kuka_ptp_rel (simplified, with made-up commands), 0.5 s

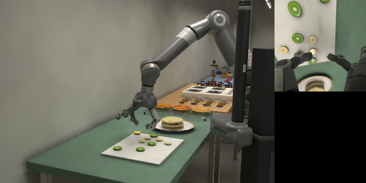R joints -46 24 36 111 -42 54 45, 205 505 81, 12 9 -99, 77 63 15, 44, tips 0 -35 158, 30 124 157, 0 33 160, -30 123 159. Torso joints 666. Base. Camera -1219 970 510, 94 -29 -17, -29 -96 1

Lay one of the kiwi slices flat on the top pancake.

PTP_REL {A1 -3.79, A2 9.11, A3 3.02, A4 -9.89, A5 -4.27, A6 5.72, A7 -18.19}
GRIP(44.2)
